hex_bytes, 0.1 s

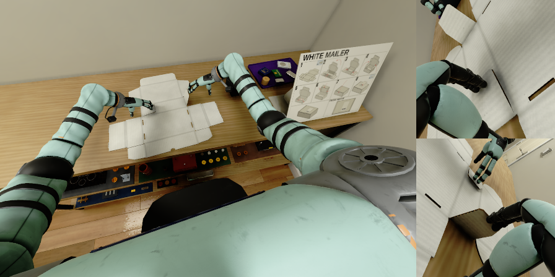R -30 500 525, -23 96 14, -97 -22 -8, 81, tips 13 -11 103, 18 91 104, 4 89 105. L -316 545 439, -8 98 20, -88 2 -48, 81, tips 13 11 103, 17 -85 105, 3 -90 105. Base. Head -17 58. Camera 1416, 2 88 47, 100 -2 0

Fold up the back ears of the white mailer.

8268AD83F83B7ED7DE0008008008008008008008008008007FF8058018008008001F0800800800800800800800800800800800800800800
